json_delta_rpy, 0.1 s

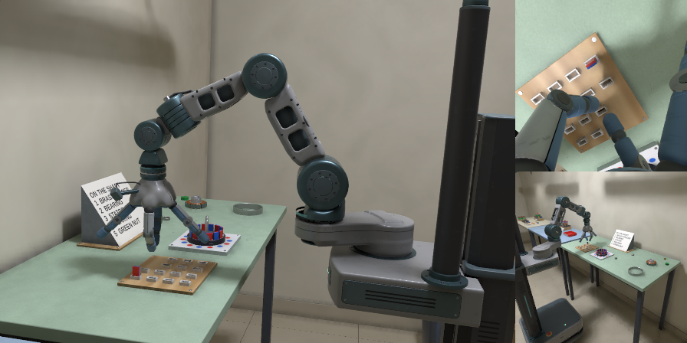R 594 119 83, 1 -4 -100, 23 -97 4, 14, tips 0 -17 157, 124 0 138, 0 17 157, -124 0 138. Base. Camera 106 1176 456, 22 -96 -16, -97 -23 5

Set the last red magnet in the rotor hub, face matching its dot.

{"arm": {"position": {"x": 4.9, "y": 14.2, "z": -5.1}, "rotation": {"roll": 0.6, "pitch": 0.1, "yaw": -3.0}}}
